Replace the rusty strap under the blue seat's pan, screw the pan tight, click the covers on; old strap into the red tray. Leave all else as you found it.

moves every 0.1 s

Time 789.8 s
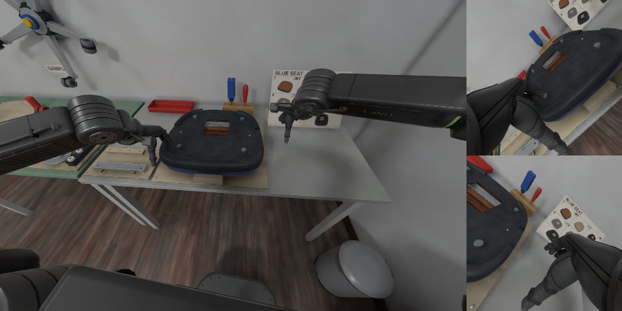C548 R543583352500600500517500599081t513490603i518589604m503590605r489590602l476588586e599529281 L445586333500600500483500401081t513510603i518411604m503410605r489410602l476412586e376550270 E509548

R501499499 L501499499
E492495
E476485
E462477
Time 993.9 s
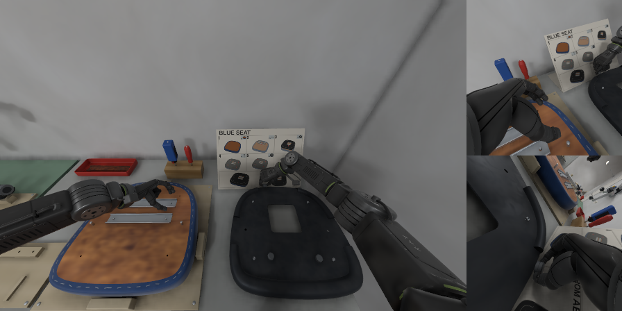C542 R539655367498598521401500490008t513526604i513555605m505537558r492534552l483533547e579591295 L445613321550586497495500400050t513492605i520429606m505430605r491466556l482467550e371562245 E500542

R498479473505502500500m500500497r500500498l500500498
R495485460508504500500
R493492450511506500500m500500498r500500498l500500498
R491497443513506500500m500500498r500501498
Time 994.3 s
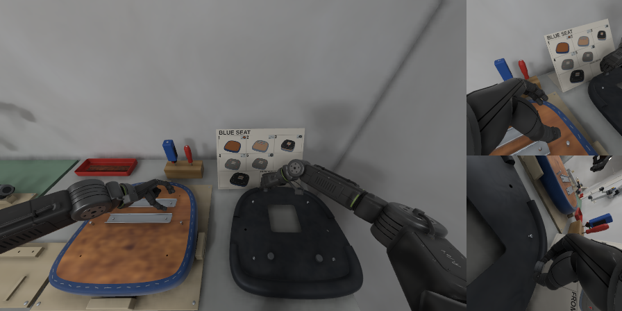C542 R537650355501595531400503496008t513526604i513555605m506537555r492534549l482533545e595590285 L445613321550586497495500400050t513492605i520429606m505430605r491466556l482467550e370562245 E500542

R490499441514506501500
R489499441514506501500
R488499441514506501500m500501499r500501499l500501499
R488499442514506501500
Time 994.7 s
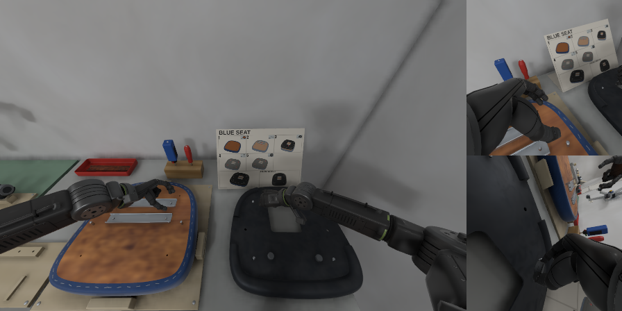C542 R534650336505588547400503504008t513526604i513555605m506537553r492535548l482534544e608590271 L445613321550586497495500400050t513492605i520429606m505430605r491466556l482467550e370562246 E500542

R488499442514506502500
R489500443514507501500
R489500444514507501500r500501499l500501499
R491499450513506500500
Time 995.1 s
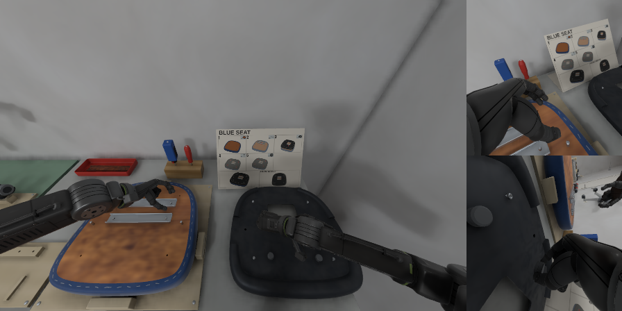C542 R530650319507581558401501511008t513526604i513555605m506538553r492535548l482534543e612596255 L445613322550587497495500400050t513492605i520429606m505430605r491466556l482467550e370562246 E500542

R493499458511505500500
R496500473508504500500
R498500487
hold
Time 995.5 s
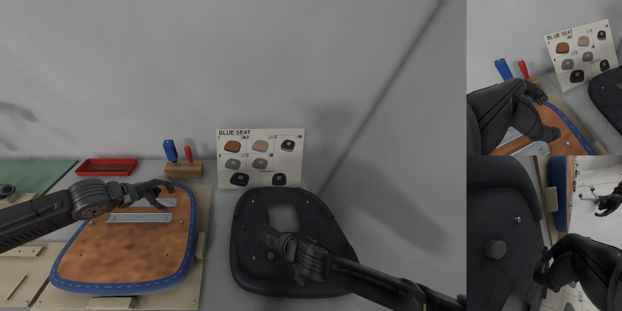C542 R528649309510574566401500516008t513526604i513555605m506538553r492536547l482535542e612601245 L445613322550587497495500400050t513492605i520429606m505430605r491466556l482467550e370562246 E500542

hold
hold
hold
R500510499
R500519499
